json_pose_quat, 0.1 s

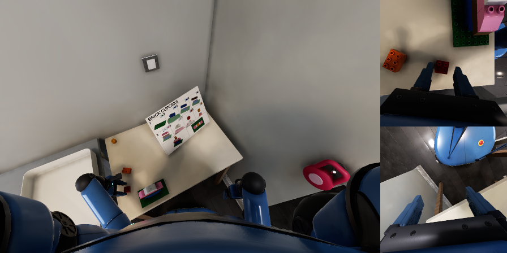R 215 -224 169, 0 0 -100, 0 100 0, 94. L 303 355 50, 6 -34 -94, -98 -18 0, 46. Base. Camera 102 -4 904, 58 -3 -82, -6 -100 0
{"right": {"position": [0.215, -0.224, 0.169], "rotation": [0.000, 0.000, -1.000, 0.000], "gripper": 0.094}, "left": {"position": [0.303, 0.355, 0.050], "rotation": [0.112, 0.756, -0.631, 0.134], "gripper": 0.046}, "base": [0.000, 0.000, 0.000]}

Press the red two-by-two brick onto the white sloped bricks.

{"right": {"position": [0.216, -0.224, 0.169]}, "left": {"position": [0.306, 0.352, 0.040]}}
